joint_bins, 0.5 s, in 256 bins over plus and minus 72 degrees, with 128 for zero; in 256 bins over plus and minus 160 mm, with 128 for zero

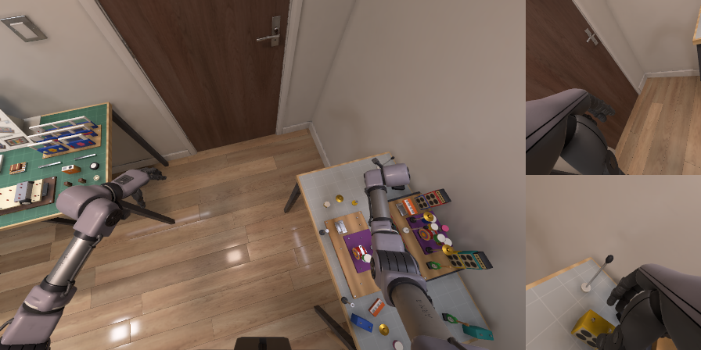R joints 19 19 57 -16 -57 64, 524 -534 888, 0 -1 -100, 49 -87 0, 40, tips 15 19 125, 23 74 126, 5 74 125, -11 40 66, -27 38 59. L joints -15 50 120 47 -58 1, 419 392 1031, 0 0 -100, -93 37 0, 96, tips 15 12 123, 26 -105 124, 5 -106 125, -16 -106 122, -40 -102 103. Torso joints 780. Base. Head 0 69. Camera 216 0 1707, 36 0 -93, 0 -100 0

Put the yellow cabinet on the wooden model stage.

134 125 105 120 144 135 78 128 132 128 127 123 128 128 124 128 128 128 128 128 128 128 128 128 128 128 128 128 255 128 128 128 128 128 128 128 128 128 128 128 128 128 128 128 128 128 128 128 128 128
